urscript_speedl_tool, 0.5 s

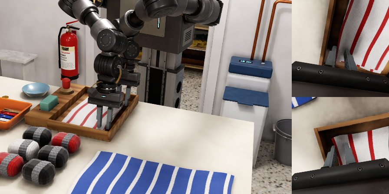R -106 632 1098, -4 99 -17, -97 0 24, 22. L -53 631 1280, -5 99 -16, -97 -1 25, 22. Base. Camera 658, 3 43 90, 100 -6 0

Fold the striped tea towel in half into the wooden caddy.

speedl(in_tool([0.011, -0.015, -0.066, 0.00, 0.00, 0.00]), a=5) # right
rq_move(205) # right
speedl(in_tool([0.010, -0.016, -0.062, 0.00, 0.00, 0.00]), a=5) # left
rq_move(205) # left
set_base([0.000, 0.000, 0.000])
